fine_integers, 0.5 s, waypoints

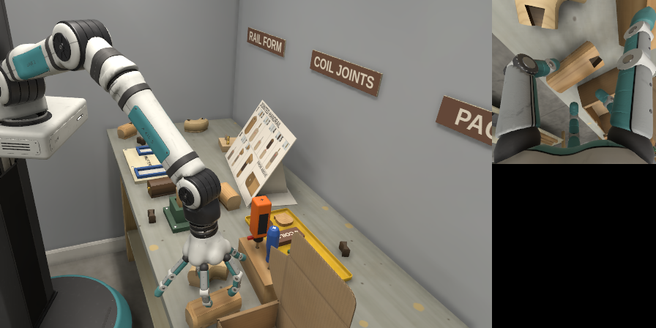R 628 -401 877, 13 -6 -99, 50 -86 12, 81, tips 0 -48 146, 106 -35 135, 29 39 146, -28 39 146, -112 -37 129. Base. Camera 639 -1047 1520, 6 89 -45, 100 -3 7
62762,-40143,87682,29356,8030,1745,8068,0,-4834,14644,10649,-3481,13483,2877,3935,14650,-2809,3884,14631,-11214,-3663,12945,0,0,0

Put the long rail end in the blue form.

63106,-40273,84590,29358,8032,1744,7328,0,-4659,14645,11255,-3615,12890,2730,3771,14652,-2767,3737,14632,-11314,-3663,12945,0,-3,1
